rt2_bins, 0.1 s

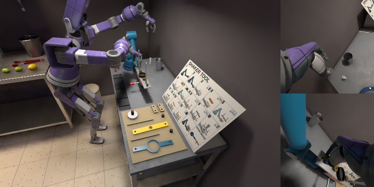R 526 62 176, 8 -33 -94, 97 25 -1, 2, tips 15 34 124, 16 57 125, 7 45 63, -11 43 56. L 645 372 362, 0 0 -100, -98 18 0, 20, tips 16 -22 124, 15 -72 126, 6 -43 74, -10 -40 66. Base. Camera 557 -1034 796, -1 76 -65, 100 1 -1

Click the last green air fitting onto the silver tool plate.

0 128 128 128 128 128 128 254 128 128 128 128 128 128 128 128 128 128 128 128 128 128 128 128 128 128 200 128 128 128 128 128 128 128 128 128 128 128 128 128 128 128
